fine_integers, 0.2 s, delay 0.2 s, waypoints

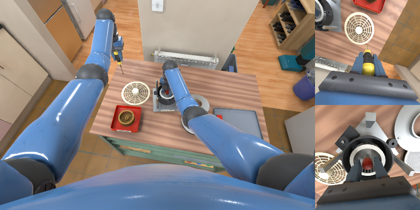R 628 -76 100, 0 0 -100, -52 -86 0, 39. L 738 214 290, 0 0 -100, 1 100 0, 27. Base. Head -1 61. Camera 96 -1 873, 49 -1 -87, -2 -100 0
62771,-7583,10013,30256,-8448,3,3851,73783,21403,29000,219,31410,-18,2667,0,0,0,-189,10607

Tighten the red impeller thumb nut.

62797,-7611,10088,31403,-1028,3,0,73759,21403,29037,-22,31421,-25,34,-27,48,5,-182,10601
